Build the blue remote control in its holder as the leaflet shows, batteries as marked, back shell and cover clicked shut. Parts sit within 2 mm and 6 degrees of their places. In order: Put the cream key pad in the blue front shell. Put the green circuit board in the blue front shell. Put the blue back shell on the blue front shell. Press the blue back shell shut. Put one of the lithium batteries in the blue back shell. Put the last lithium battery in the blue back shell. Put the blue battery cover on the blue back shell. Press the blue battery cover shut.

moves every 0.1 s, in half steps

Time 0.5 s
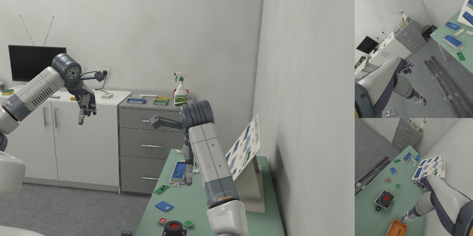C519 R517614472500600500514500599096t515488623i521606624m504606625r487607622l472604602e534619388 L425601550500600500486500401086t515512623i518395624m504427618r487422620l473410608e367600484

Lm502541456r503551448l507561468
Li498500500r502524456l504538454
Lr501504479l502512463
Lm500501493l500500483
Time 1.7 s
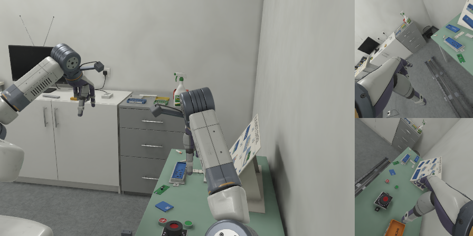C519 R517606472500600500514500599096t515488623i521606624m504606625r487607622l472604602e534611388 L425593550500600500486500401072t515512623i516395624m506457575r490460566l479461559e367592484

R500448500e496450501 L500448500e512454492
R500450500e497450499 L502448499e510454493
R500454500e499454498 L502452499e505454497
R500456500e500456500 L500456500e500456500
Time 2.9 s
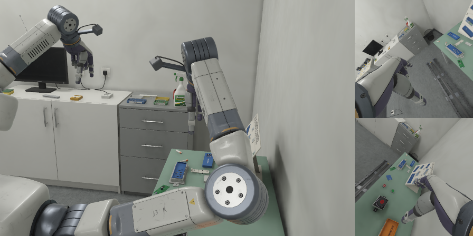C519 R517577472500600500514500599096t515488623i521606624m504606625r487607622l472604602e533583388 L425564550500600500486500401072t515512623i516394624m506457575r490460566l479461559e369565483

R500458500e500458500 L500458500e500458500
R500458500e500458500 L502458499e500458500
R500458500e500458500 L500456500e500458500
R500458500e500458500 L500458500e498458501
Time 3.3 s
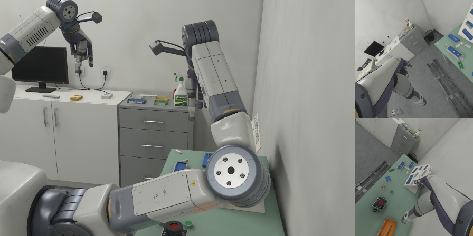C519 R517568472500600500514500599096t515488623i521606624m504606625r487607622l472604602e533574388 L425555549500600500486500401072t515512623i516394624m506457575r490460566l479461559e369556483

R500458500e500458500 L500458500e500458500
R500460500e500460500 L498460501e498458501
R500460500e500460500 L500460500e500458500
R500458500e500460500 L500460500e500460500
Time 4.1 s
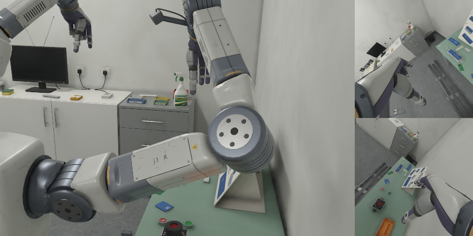C519 R517552472500600500514500599096t515488623i521606624m504606625r487607622l472604602e533557388 L425539549500600500486500401072t515512623i516394624m506457575r490460566l479461559e369539483

R500458500e500458500 L501458502e500458500
R500458500e500458500 L500456500e498456501
R500462500e503460501 L499460498e493458504
R500468500e506468501 L500468500e487462509
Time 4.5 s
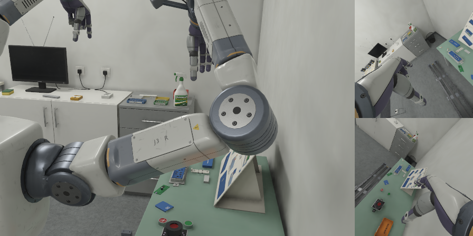C519 R517543472500600500514500599096t515488623i521606624m504606625r487607622l472604602e533548388 L425530549500600500486500401072t515512623i516394624m506457575r490460566l479461559e368530483

R500476500e504476499 L500478500e488472508
R500486500e502486499 L501488502e495484503
hold
hold
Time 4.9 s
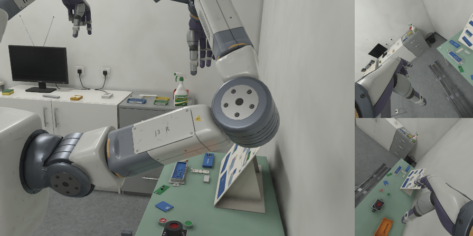C519 R517540472500600500514500599096t515488623i521606624m504606625r487607622l472604602e534545388 L425527550500600500486500401072t515512623i516394624m506457575r490460566l479461559e367526484

hold
hold
L499498498
B502500498
B506500493
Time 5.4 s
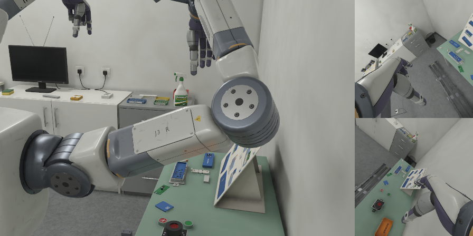C519 R517540472500600500514500599096t515488623i521606624m504606625r487607622l472604602e534545388 L425527549500600500486500401072t515512623i516394624m506457575r490460566l479461559e367526484

B513500487
B520500480
B526501473
B533501466
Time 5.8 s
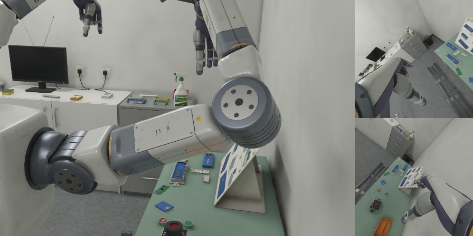C519 R522540472500600500520500598096t515488623i521606624m504606625r487607622l472604602e534545388 L435527555500600500480500402072t515512623i515394624m506457575r490460566l479461559e373526494

B539502461
B545504455
B550506450
B556508445
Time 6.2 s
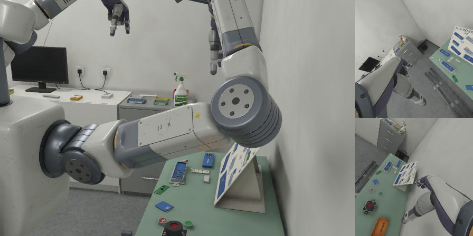C519 R533540474500600500533500595096t515488623i521606624m504606625r487607622l472604602e534545389 L457527568500600500467500405072t515512623i515394624m506457575r490460566l479461559e388526515

B560511442
B563515439
R500500503 B566519435
B566522434
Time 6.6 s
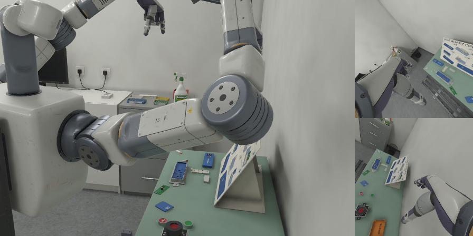C519 R545540478500600500549500587096t515488623i521606624m504606625r487607622l472604602e530545393 L487527583500600500451500413072t515512623i515394624m506457575r490460566l479461559e409526544

B567526432
B567530431
B565534432
B562536433
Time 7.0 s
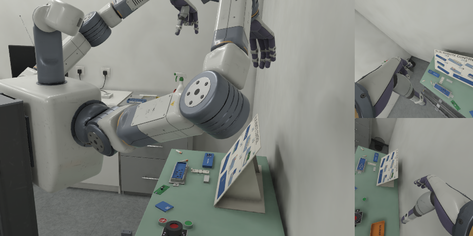C519 R552540480500600500566500575096t515488623i521606624m504606625r487607622l472604602e520545401 L517527595500600500434500425072t515512623i515394624m506457575r490460566l479461559e432526572

B559538434
B554539437
B549539440
B544539442
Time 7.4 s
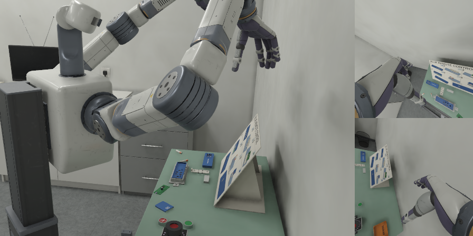C519 R553540482500600500579500561096t515488623i521606624m504606625r487607622l472604602e507545410 L541527602500600500421500439072t515512623i515394624m506457575r490460566l479461559e454526595

B538537447
B534536451
B528532457
B523528462
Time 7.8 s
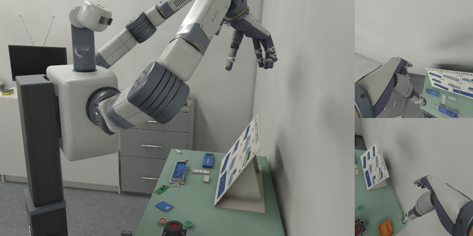C519 R551540484500600500587500549096t515488623i521606624m504606625r487607622l472604602e495545419 L557527604500600500413500451072t515512623i515394624m506457575r490460566l479461559e469526610

B518524469
B514519475
B510514482
B506509488
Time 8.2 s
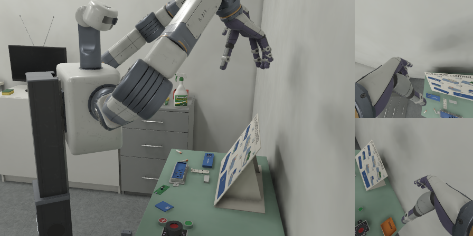C519 R548540484500600500591500542096t515488623i521606624m504606625r487607622l472604602e487545424 L563527603500600500409500458072t515512623i515394624m506457575r490460566l479461559e477526616

B503505494
hold
hold
hold
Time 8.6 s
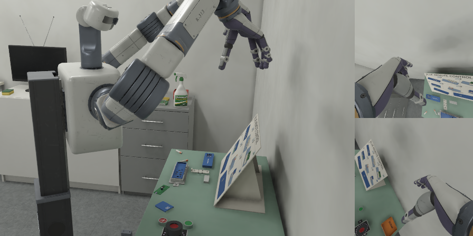C519 R548540484500600500591500541096t515488623i521606624m504606625r487607622l472604602e486545425 L564527603500600500409500459072t515512623i515394624m506457575r490460566l479461559e478526617

hold
hold
hold
hold
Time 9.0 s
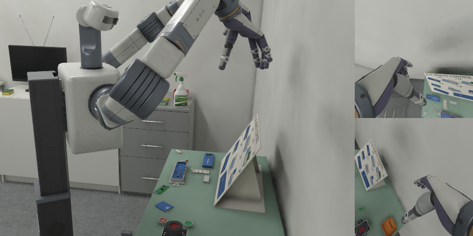C519 R548540484500600500591500541096t515488623i521606624m504606625r487607622l472604602e486545425 L564527603500600500409500459072t515512623i515394624m506457575r490460566l479461559e478526617

hold
E501501
E512517
E533545
E556576
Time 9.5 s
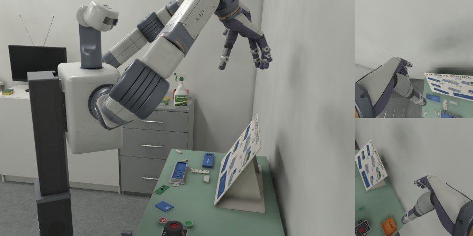C519 R548540484500600500591500541096t515488623i521606624m504606625r487607622l472604602e486545425 L564527603500600500409500459072t515512623i515394624m506457575r490460566l479461559e478526617

E571597
E571597
E556576
hold
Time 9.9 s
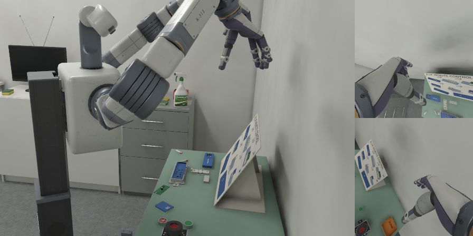C519 R548540484500600500591500541096t515488623i521606624m504606625r487607622l472604602e486545425 L564527603500600500409500459072t515512623i515394624m506457575r490460566l479461559e478526617

hold
hold
hold
hold
hold
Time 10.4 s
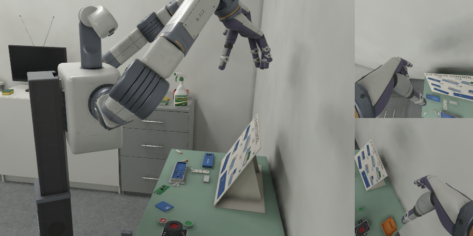C519 R548540484500600500591500541096t515488623i521606624m504606625r487607622l472604602e486545425 L564527603500600500409500459072t515512623i515394624m506457575r490460566l479461559e478526617

hold
L492498503500506500500t500490501i500510501
L481494505500516500500t500488501i500511501
L468488511501532498500t500487501i500513500
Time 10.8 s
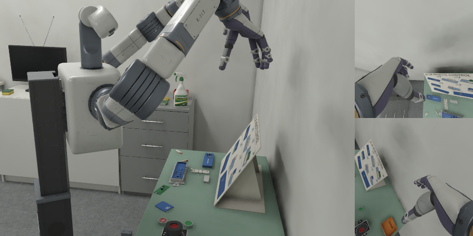C519 R548540483500600500591500541096t515488623i521606624m504606625r487607622l472604602e486545425 L562526603500600500406500466056t515502624i516405625m506457575r490460566l479461559e477526621

L460484515501548498500t500490497i499513490
L455488517498564499500t500489491i500514484
L454496514498574499500t501487483i501511484
L456510515499576497500i502510491
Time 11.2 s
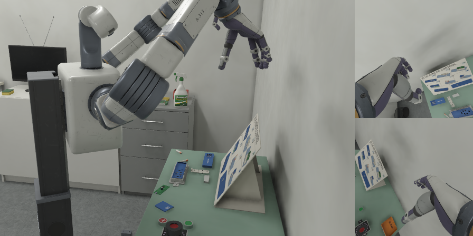C519 R548540484500600500591500541096t515488623i521606624m504606625r487607622l472604602e486545425 L554524606501600500400501506035t516489616i516421610m506457575r490460566l479461559e473529636

L456522513499576497500t501489490i502511497e487540566
L458538514498576499500t501490497i501507500e491548561
L458552514498578499500t501490499i500505500
L458574514498576499500t500498499i500503500
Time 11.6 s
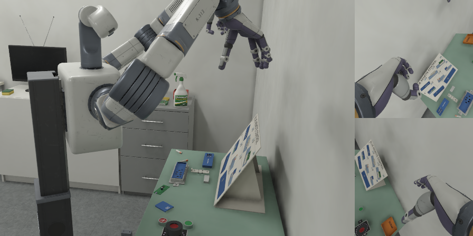C519 R548540484500600500591500541096t515488623i521606624m504606625r487607622l472604602e486545425 L543533609503600498423504563016t517475607i517431608m506457575r490460566l479461559e471540650

L460594515498576499500
L464612514497570501500t499501500
L468622511497564501500t500497500
L471628508499554502500e495592535
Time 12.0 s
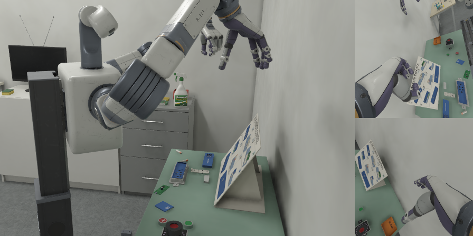C519 R548540484500600500591500541096t515488623i521606624m504606625r487607622l472604602e486545425 L536556612503600496461505592015t517475606i517433608m506457575r490460566l479461559e471559660

L474628507499546502500i500504499m500500499r500500499l500499500e491586529
L478628507499538502500t500498500i500501500e489584524
L481628505499532502500t500497499i500504499e485582522
L485630505499528502500t500499500i500499500e480576518
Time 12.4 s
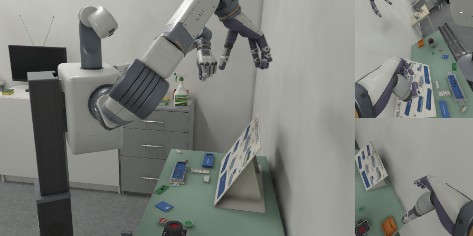C519 R548540484500600500591500541096t515488623i521606624m504606625r487607622l472604602e486545425 L531583613501600495487505599011t517472606i518435607m506457574r490460566l479461559e469577665

L486630503499526502500m500500501
L488630504498522499500
L488628504498518499500
L490628505500514500500
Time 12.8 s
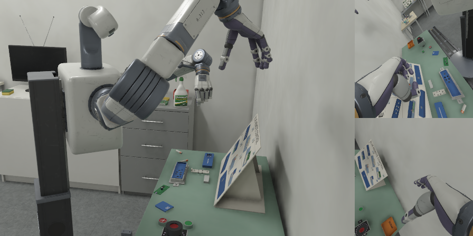C519 R548540484500600500591500541096t515488623i521606624m504606625r487607622l472604602e486545425 L529610614500600494502506600012t517472606i518434607m506457574r490460566l479461559e464593668

L490628503500512500500
L492628503500512500500e477556498
L493628502500510500500e480548497
L495628502500508500500
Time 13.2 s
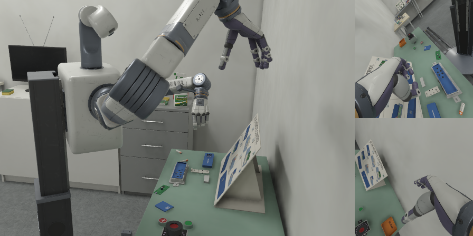C519 R548540484500600500591500541096t515488623i521606624m504606625r487607622l472604602e486545425 L527637614499600494510506599012t517472606i518434607m506457575r490460566l479461559e459605667

L495628502500506500500
L496626500500504500500
L496620500500502500500
L497600501500502500500
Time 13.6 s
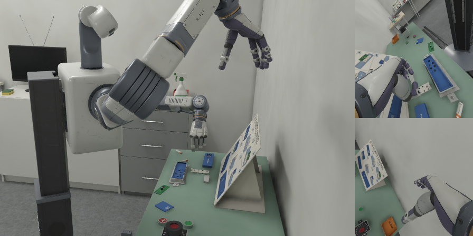C519 R548540484500600500591500541096t515488623i521606624m504606625r487607622l472604602e486545425 L526663615499600494513507599012t517472606i518434607m506457575r490460566l479461559e456616664

L497578501
L500546500
L500528500e499504497
L500516500
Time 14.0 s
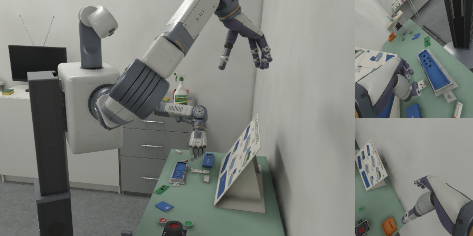C519 R548540484500600500591500541096t515488623i521606624m504606625r487607622l472604602e486545425 L526673615499600494513507599012t517472606i518434607m506457575r490460566l479461559e456621661

L499512502
L500512500
L500512500
L500510500
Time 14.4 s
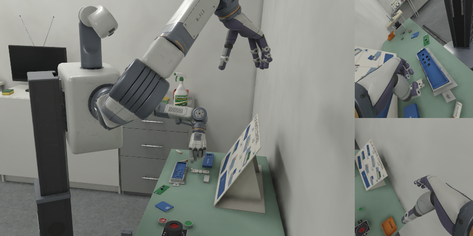C519 R548540484500600500591500541096t515488623i521606624m504606625r487607622l472604602e486545425 L526675615499600494513506599012t517472606i518434607m506457575r490460566l479461559e456621661

L500510500
hold
hold
hold
L498510499503500499500
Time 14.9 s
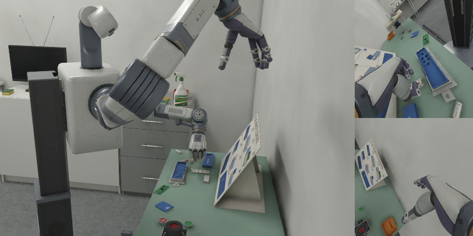C519 R548540484500600500591500541096t515488623i521606624m504606625r487607622l472604602e486545425 L526676615499600494513506599012t517472606i518434607m506457575r490460566l479461559e456622661

L496520499504498500500
L496528499504496500500
L498528499
L498528499
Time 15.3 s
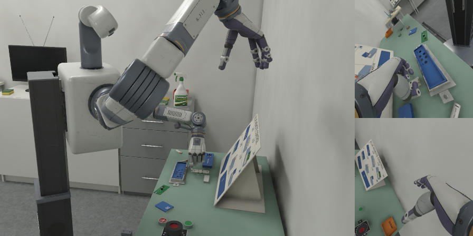C519 R548540484500600500591500541096t515488623i521606624m504606625r487607622l472604602e486545425 L525681615500600496512504599012t517472606i518434607m506457575r490460566l479461559e455623660

L498526499
L500520500500498500500
L502514501
L500510500
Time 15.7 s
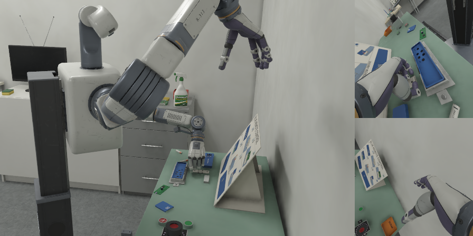C519 R548540484500600500591500541096t515488623i521606624m504606625r487607622l472604602e486545425 L525686615499600496511504599012t517472606i518434607m506457575r490460566l479461559e455625659

L500506500
hold
hold
Lt500495500i500504500
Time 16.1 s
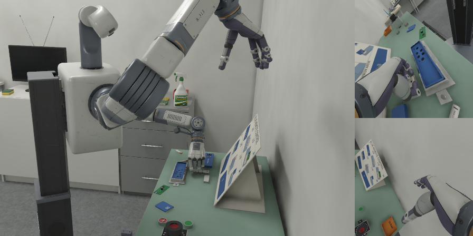C519 R548540484500600500591500541096t515488623i521606624m504606625r487607622l472604602e486545425 L525686615500600496511504599012t517472606i518434607m506457575r490460566l479461559e455625658

hold
Li500504500
Li501505500
hold
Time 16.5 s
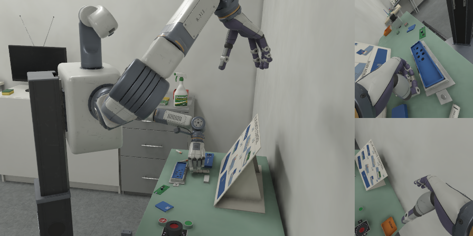C519 R548540484500600500591500541096t515488623i521606624m504606625r487607622l472604602e486545425 L525686615500600496511504599005t517467606i518438608m506457574r490460566l479461559e455625658

Lt501499500i501505500
Lt501500500i499500500
Lt501500499i500501499m500500499
Lt500499499i500502499m500500497r500500497l500500497
